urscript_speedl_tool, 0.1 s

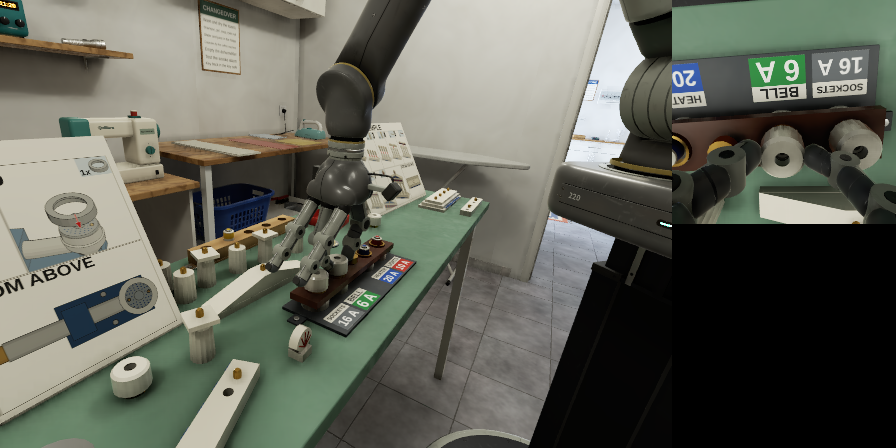R 21 265 563, 0 100 0, -63 -1 -78, 33, tips 0 -31 175, 30 126 156, 0 26 178, -30 126 156. Base. Camera 340, 2 34 94, 100 -7 0

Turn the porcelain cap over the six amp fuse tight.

speedl(in_tool([-0.007, 0.003, 0.001, 0.03, -0.01, 2.07]), a=5)
rq_move(225)
set_thumb([0.000, 0.000, 0.000])
set_index([0.000, 0.000, 0.000])
set_middle([0.000, 0.000, 0.000])
set_ring([0.000, 0.000, 0.000])
set_base([0.000, 0.000, 0.00])
